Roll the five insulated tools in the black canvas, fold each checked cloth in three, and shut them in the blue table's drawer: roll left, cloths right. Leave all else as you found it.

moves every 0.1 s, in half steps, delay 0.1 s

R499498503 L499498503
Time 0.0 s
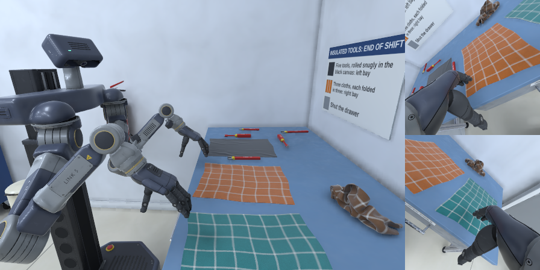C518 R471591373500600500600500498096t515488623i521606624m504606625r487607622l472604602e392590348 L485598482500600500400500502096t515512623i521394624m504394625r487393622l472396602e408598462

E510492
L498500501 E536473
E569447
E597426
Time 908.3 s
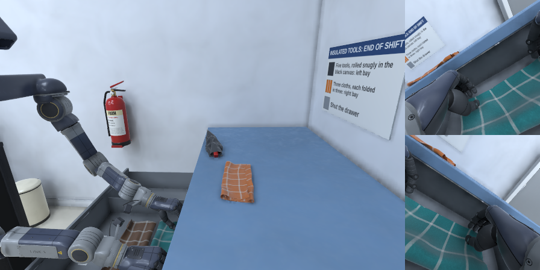C518 R467645370546589507589455491018t515530624i521563625m504563625r488564621l472566609e343610365 L472645418544588483411545509016t515469624i521437625m504438626r488436621l472435609e369606483

Rt500498500i500502500m500502500r500502500l500502500
R500496500t500497500i500502500m500503500r500503500l500503500 Lt500503500i500497500m500497500r500498500l500497500
Rt501499500m500502500r500502500l500502500 Lt500501500i500499500m500499500r500500501l500499500
R498494500t501496500i500504500m500504500r500504500l500504500 L498496500t500505500i500495500m500495500r500496500l500496500
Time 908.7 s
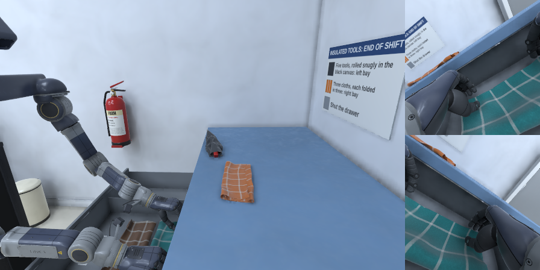C518 R467645370546589507589455491024t514527624i521566625m504566625r487567621l472569609e343610365 L472644418544588483411545509022t515472625i521435626m504435626r487434621l472432609e369606483

R498494500t500498500i500502500m500501500r500501500l500501500 L498494500t501501500i500499500m500499500r500499500l500499500
R496492500t500496500i500503500m500503500r500503500l500503500 L498492500t501504500i500496500m500496500r500496500l500496500
R496488500t500498500 L496488500t500501500i501500500m500499500r500499500l500499500
R494482501t500497500i500502500m500503500r500503500l500503500 L494482501t500503500i500497500m500497500r500496500l500497500
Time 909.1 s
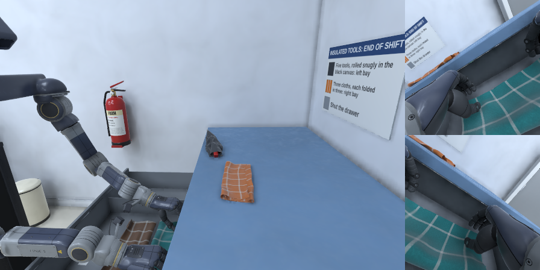C518 R467643370546589507589455491030t515524624i521569625m504569625r487570621l473572609e342610365 L472643418544588483411545509029t515475625i521431626m504431626r487431622l473429609e369606483

R492476501i500502500 L490476501t500501500i500499500m500499500r500499500l500499500
R488472501 L488470501t500503500i500497500m500497500r500497500l500497500e501498510
R488466501500500500500t500498500i500502500m500502500r500501500l500501500 L486470503500500502500t500501500i500499500m500500499r500500499l500499500e501498510
R482460502500500502500m500504500r500501500l500502500 L482464504500500504500t500503500i500498500m500496500r500498500l500498500
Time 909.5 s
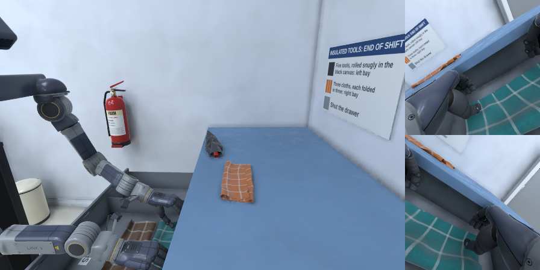C518 R465640370545589507589455491034t515522624i521572625m504570625r487573621l473574609e341611366 L470639418543589483411545509033t515477625i521429626m504430626r487428622l473426609e368606484

R474454503501500506500t500499500m500506501l500501500 L474458503501500506500t500500499i500500499m500496500r500499500l500501500
R470448503501500508500t500498500i500502500m500510501r500502500l500502500 L466456504501500510500t500503500i500498500m500492501r500497500l500498500
R464458504501500512500m500503500 L462460504501502512500t500501500m500498500r500499500
R464456504502500516500t500498500i500502500m500502500r500503500l500502500 L466456504502500516500t500503500i500497500m500498500r500497500l500496500
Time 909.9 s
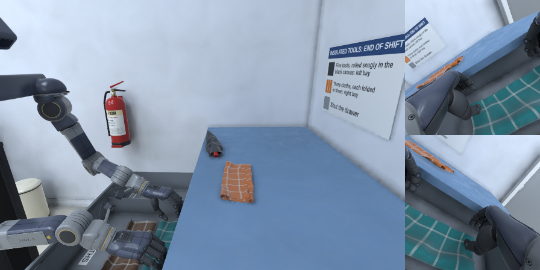C518 R460631371541591508591459491039t515520624i521574625m504575626r487574622l473576609e338611366 L465631419539591484409541509037t515479624i521428625m504426625r487426622l473425609e366607485

R466450504502500520500t500498500i500502500l500502500 L468448503502500520500r500499500l500498500
R472448503502500520500t500498500r500502500l500502500 L472446503502500520500t500503500i500497500m500498500r500497500l500498500
R478450502502498518500 L476452503504500518500i500498500m500499500
R482460504501498514500t500498500i500501500m500501500r500501500l500501500 L482460502501500514500m500499500l500498500e537482506
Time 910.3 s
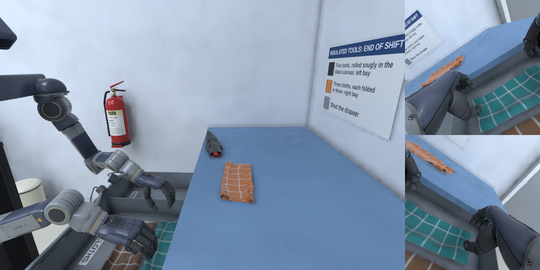C518 R453621371529595509595472490044t515518624i521576625m504577625r487577622l473579609e341611366 L457621419527595485405528509043t515482624i521424625m504424625r487424622l473422609e369605486

R486470501501500510500 L488470501501500508500m500499500e529486507
R492482501 L492484501500500504500
hold
hold
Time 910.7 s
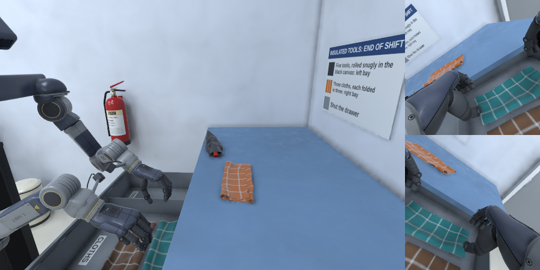C518 R450615372522597510597479490046t514516624i521577625m504577626r487578621l473579609e346610365 L454615420520597485403521509045t515483624i521423625m504423625r487422621l473420609e375603487

L500498502
hold
R502490502498500502500 L502490502502500502500
R506478503498500504500 L504480504502500504500
R513464505499500506500 L513464507503500506500
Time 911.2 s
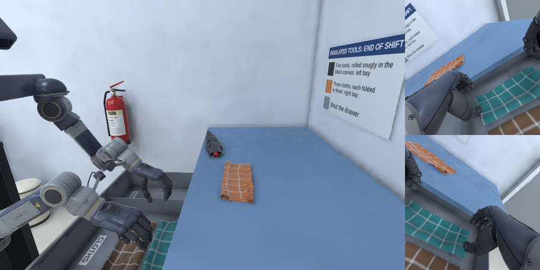C518 R450613372521597509597480490046t514516624i521577625m504577626r487578621l473579609e347610365 L455613420519597486403520510045t515483624i521423625m504423625r487422621l473420609e376602487

R521450506499500510500 L521450508503500510500
R531446507497500514500 L531446511505500514500
R539452510497500514500 L539452512505500514500
R548466513499500512500 L546466515503500512500
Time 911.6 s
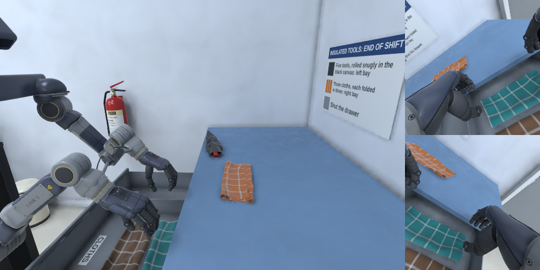C518 R456603373512599508599488490046t514516624i521577625m504578626r487578621l473579609e361605363 L460603422511599490401512510046t515483624i521423625m504423625r487422621l473420609e387595487

R554480512499500508500 L552478517501498508500
R560488514501500506500 L558486516501498506500
R564490515500500504500 L564490517500498504500e536460498
R572492517500498504500 L572494518500498504500
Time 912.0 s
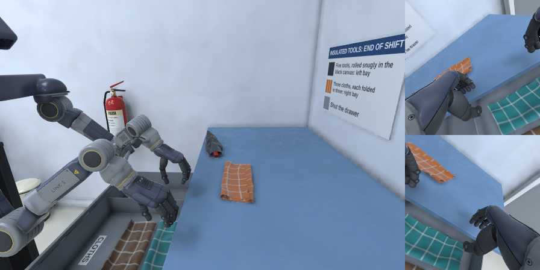C518 R468599376505600508599496490046t514516624i521577625m504578626r487578621l473579609e376597362 L473599425504599491401505509046t515483624i521423625m504423625r487422621l473420609e397587486

R580494518500498504500 L578494518500500504500
R578496518500500502500 L574496516500500504500
R568496517500500502500 L568496515
R554496512 L551496511500498500500
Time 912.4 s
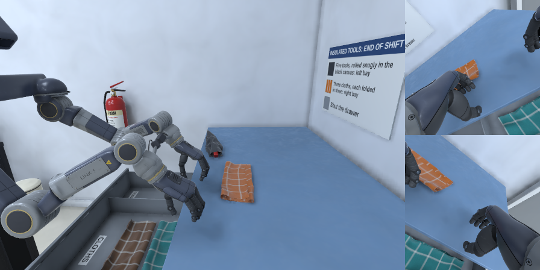C518 R485599380501600508600500491046t514516624i521577625m504578626r487578621l473579609e389585364 L489598429500600491400501509046t515483624i521423625m504423625r487422621l473420609e405577483

R537496508 L535496506
R521498504500500498500 L519498504500500500500
hold
L498500500
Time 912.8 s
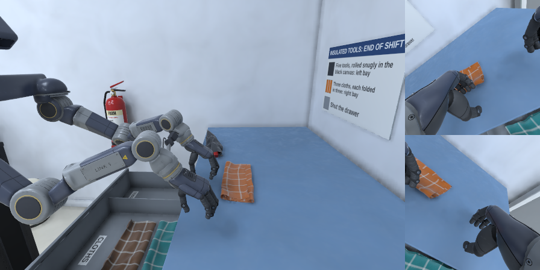C518 R493598382501600508600500492046t514516624i521577625m504578626r487578621l473579609e395577366 L497598431499600491400500508046t515483624i521423625m504423625r487422621l473420609e409571480

R496500498500500500500
hold
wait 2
B500502500
B501509499
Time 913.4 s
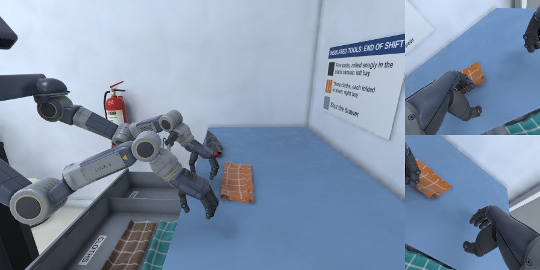C518 R493598382501600508600500492046t514516624i521577625m504578626r487578621l473579609e395577366 L497598431499600491400500508046t515483624i521423625m504423625r487422621l473420609e409571480

B503522497
B505536494
B507547493
B508555492
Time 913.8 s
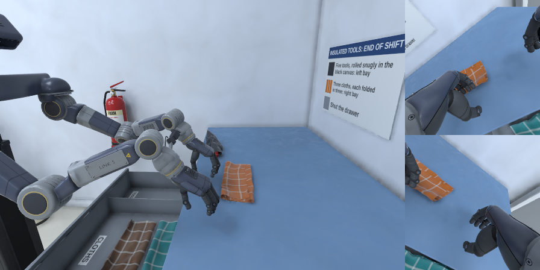C518 R494598387501600509600500491046t514516624i521577625m504578626r487578621l473579609e396577374 L498598436499600492400500509046t515483624i521423625m504423625r487422621l473420609e411571488

B509559491
B509559491
B508556492
B507550493
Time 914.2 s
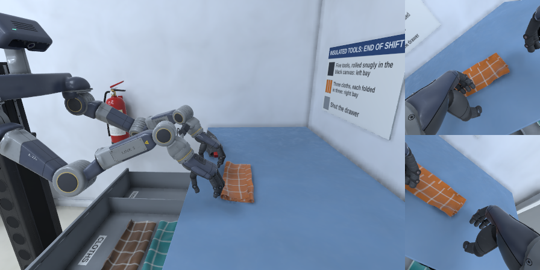C518 R500598409501600508599500488046t514516624i521577625m504578626r487578621l473579609e402577397 L506598458499600491401500512046t515483624i521423625m504423625r487422621l473420609e420571510

B506541494
B504529495
B502515497
B504506499
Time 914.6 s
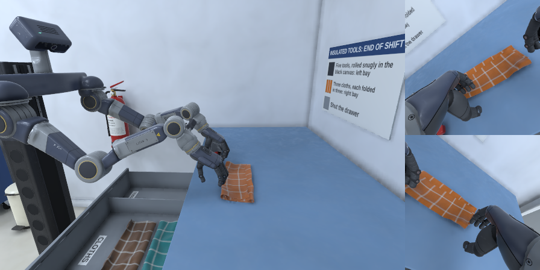C518 R505598424501600508599500486046t514516624i521577625m504578626r487578621l473579609e406577413 L511598473499600491401500514046t515483624i521423625m504423625r487422621l473420609e426571526

B513507499
B525514497
B534520496
B537522496
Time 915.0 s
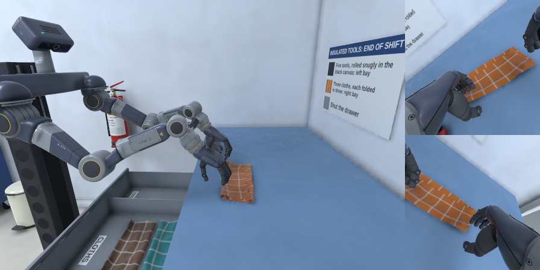C518 R509597424502600509599499485046t514516624i521577625m504578626r487578621l473579609e412577416 L516597473499600492401501515046t515483624i521423625m504423625r487422621l473420609e433571529

L501500506 B535521497
B526515497
B513507498
hold
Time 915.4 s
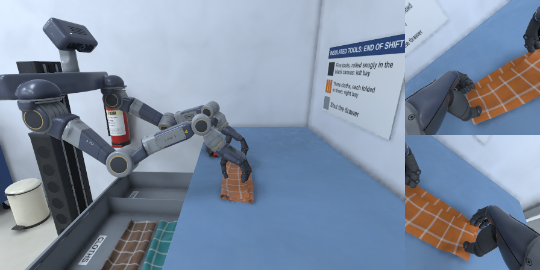C518 R527599430501600508599501485046t514516624i521577625m504578626r487578621l473579609e427577421 L534599479498600491401500515046t515483624i521423625m504423625r487422621l473420609e449571534

hold
hold
hold
hold
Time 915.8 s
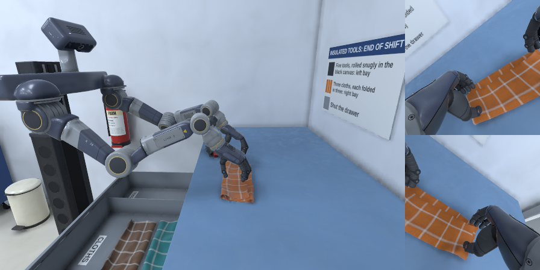C518 R525598429502600508599500484046t514516624i521577625m504578626r487578621l473579609e427577421 L533598478499600491401500516046t515483624i521423625m504423625r487422621l473420609e449572534

hold
hold
hold
hold
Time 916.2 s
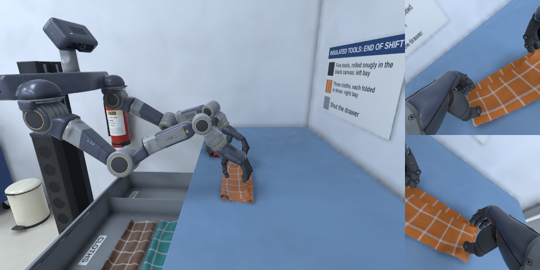C518 R526598430501600508599500485046t514516624i521577625m504578626r487578621l473579609e427577421 L534598478499600491401500516046t515483624i521423625m504423625r487422621l473420609e450571534

R506504499 L506504499
R518510497t501501500m500499500 L518510497m500501500l500501500
R530516495 L530514495
R535520494500502502500t500502500i500499500r500499500l500499500 L535520494500500502500t500499500r500501500
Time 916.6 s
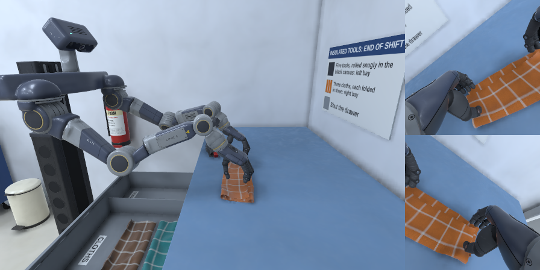C518 R528599429501600508599500484046t515516624i521577625m504577626r487578621l473579609e428575422 L536599478498600491401500516045t515483624i521423625m504423625r487422621l473420609e450570533

R534524496t500501500 L535526494i500501500
R530526497500502500500 L532528496500498500500
R520528496 L522528496500498500500
R510526498 L512526498
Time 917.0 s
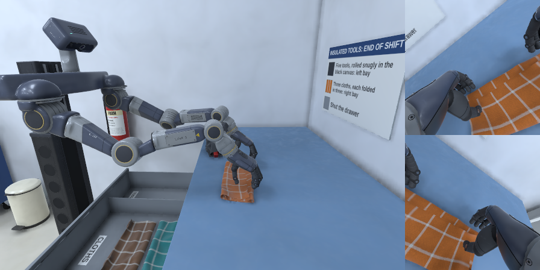C518 R536605428499600509599502483044t515517624i521576625m504577625r487577622l473579609e433567423 L544605477497600491401498515044t515483624i521424625m504423625r487423622l473421609e453565526

R506526499 L506524499
R504522499 L504522499
R500518500 L502518500
R498516500 L500514500
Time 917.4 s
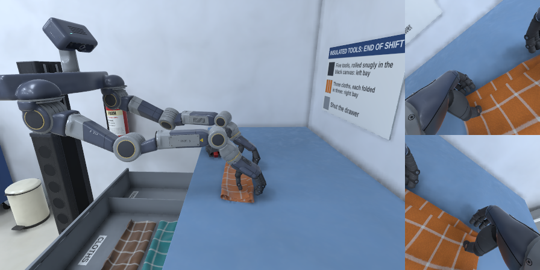C518 R539611428500600508599502483044t515517624i521576625m504577625r487577622l473579609e434564424 L546611476497600491401498515044t515482624i521424625m504423625r487423622l473421609e453563523

R498510500 L498510500
R496504501 L496506501
hold
hold
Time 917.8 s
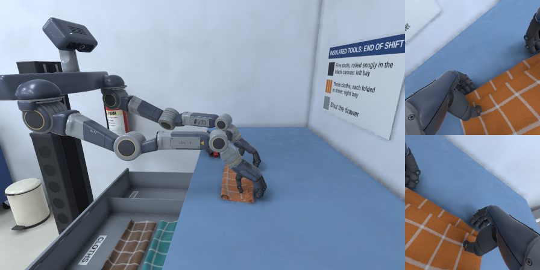C518 R539614428500600508599501483044t515517624i521576625m504576625r487577622l473579609e434563424 L547614476497600491401498515044t515482624i521424625m504424625r487423622l473421609e453563522

R496502499
Lt501500500
Rt500504500i500496500m500496500r500496500l500496500 Lt500496500i500504500m500504500r500504500l500503500
R494502499i500495500m500495500r500495500 Lt500495500i500505500m500505500r500505500l500504500
R492502499t500504500i500495500m500495500r500495500l500496500 L494502501m500505500r500505500l500504500
R490500500t500504500i500495500m500495500r500495500l499496500 L492502501t500496500i500504500m500505500r500505500l499504500
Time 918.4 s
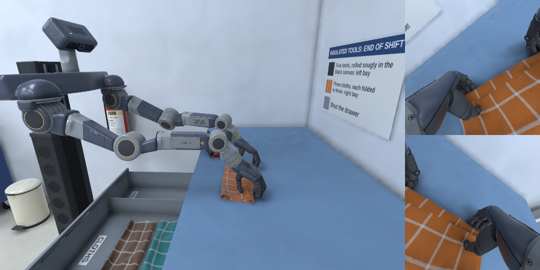C518 R539614428500600508599501483039t515519624i521573625m504573625r487573622l473576609e434564424 L547614476497600491401498515039t515480624i521427625m504427625r487427622l473423609e453563522

R490502502t500504500i500495500m500495500r500495500l499496500 Lt500496500i500504500m500505500r500505500l499504500
R492502501t500504500i500495500m500495500r500495500l500495500 L492502503t501496500i500504500m500505500r500505500l500505500
R492500501t500504500i500495500m500495500r500495500l500495500 Lt501495500i500504500m500505500r500505500l500505500
R490502500t500504500i500495500m500495500r500495500l500495500 L494502501t500495500i500504500m500505500r500505500l500505500
